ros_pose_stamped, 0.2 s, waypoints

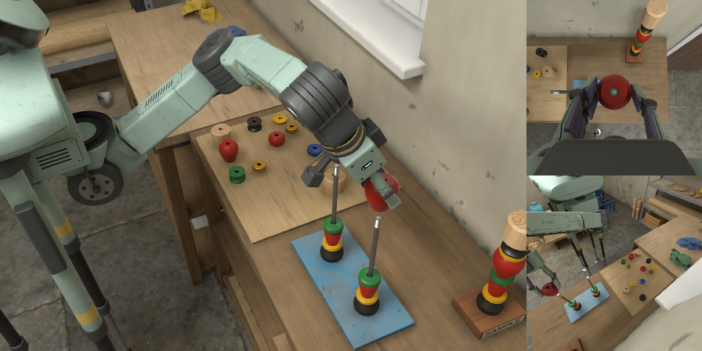R 629 -424 362, 50 -4 -87, -8 -100 0, 54. Base. Camera 217 -881 953, 30 67 -68, 89 -46 -6
pose: {position: {x: 0.6287, y: -0.4238, z: 0.3623}, orientation: {x: 0.965, y: -0.041, z: 0.258, w: 0.010}}
gripper: {position: 0.0536}
base: {forward: 0.0000, left: 0.0000, turn_left: 0.000}

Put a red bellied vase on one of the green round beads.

pose: {position: {x: 0.6294, y: -0.4245, z: 0.3483}, orientation: {x: 0.965, y: -0.041, z: 0.258, w: 0.010}}
gripper: {position: 0.0450}
base: {forward: -0.0001, left: -0.0001, turn_left: 0.000}
